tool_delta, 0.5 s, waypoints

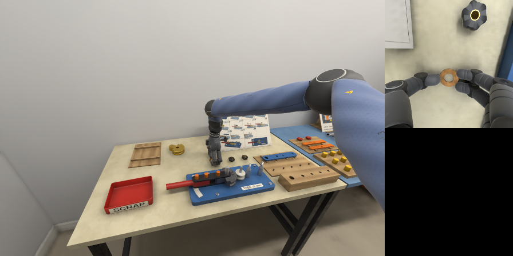R 125 582 715, 0 100 0, 21 0 -98, 31, tips 0 -29 158, 15 24 160, -15 25 160. Base. Camera 585, 0 45 90, 100 0 0

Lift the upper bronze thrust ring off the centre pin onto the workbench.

R500501480500500500509t500496500i500505500m500505500 B500500500
